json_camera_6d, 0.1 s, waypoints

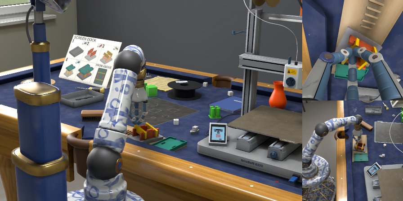R -59 84 2081, -1 96 29, 82 -16 55, 0, tips 0 -8 147, 6 3 148, -6 3 147. Base. Camera 794, 1 -95 -30
{"arm": {"position": [-0.059, 0.084, 2.081], "rotation": [-0.570, -0.245, 0.784, 0.821, -0.160, 0.548], "gripper": 0.000, "thumb": [0.000, -0.008, 0.147], "index": [0.006, 0.003, 0.148], "middle": [-0.006, 0.003, 0.147]}, "base": [0.000, 0.000, 0.000]}

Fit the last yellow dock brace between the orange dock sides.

{"arm": {"position": [-0.060, 0.089, 2.084], "rotation": [-0.571, -0.238, 0.786, 0.821, -0.157, 0.549], "gripper": 0.000, "thumb": [0.000, -0.004, 0.145], "index": [0.000, -0.001, 0.144], "middle": [0.000, 0.000, 0.144]}, "base": [0.001, -0.001, 0.001]}
